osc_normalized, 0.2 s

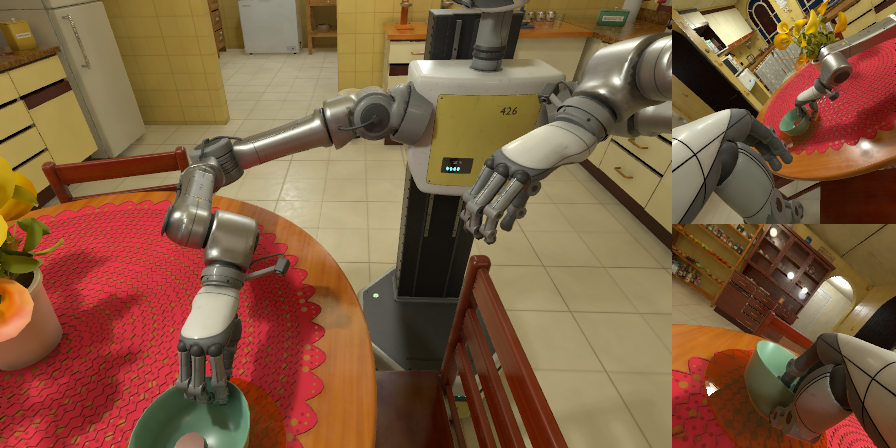R 631 -473 57, 44 -2 -90, 90 -5 44, 4, tips 17 38 134, 26 59 136, 5 57 135, -11 60 131. L 491 -92 264, 10 -17 -98, -47 86 -20, 43, tips 14 -21 134, 25 -80 136, 7 -81 135, -11 -81 132. Camera 909 -280 564, -80 -5 -59, -5 100 -2

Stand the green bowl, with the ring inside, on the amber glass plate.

[-0.001, -0.002, 0.019, 0.000, 0.000, 0.000, 0.93, 0.000, -0.008, -0.007, -0.005, 0.010, -0.003, -0.005, 0.009, 0.003, 0.000, 0.008, 0.003, 0.000, 0.000, 0.000, 0.000, 0.000, 0.000, 0.16, 0.000, 0.000, 0.000, 0.000, 0.000, 0.000, 0.000, 0.000, 0.000, 0.000, 0.000, 0.000]
